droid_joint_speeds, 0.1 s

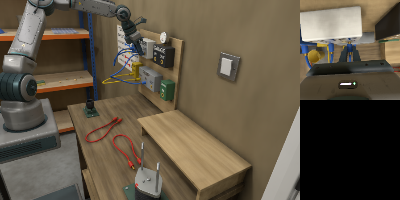R joints -57 34 -69 90 40 53 -17, 656 96 338, 46 -1 -89, -3 -100 0, 15. Torso joints 516. Camera 127 -888 582, 47 77 -43, 86 -51 5

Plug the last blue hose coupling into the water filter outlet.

[0.27, 0.14, 0.15, -0.26, 0.08, 0.10, -0.01, 1.00, 0.000]
